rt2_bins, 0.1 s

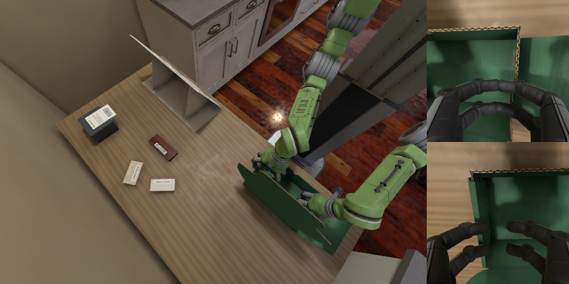R 463 -99 875, 14 0 -99, 2 100 0, 21, tips 18 -18 129, 18 19 131, -18 19 130, -18 -19 131. L 467 94 863, 1 -19 -98, 5 98 -19, 0, tips 18 5 129, 18 -4 129, -18 -5 130, -18 4 130. Base. Camera 767 -116 1625, -31 -27 -91, -69 73 2

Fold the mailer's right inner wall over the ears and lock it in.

0 128 128 126 128 128 128 210 128 127 129 128 128 128 128 128 128 128 128 128 128 128 128 128 128 128 255 128 128 128 128 128 128 128 128 128 128 128 128 128 128 128
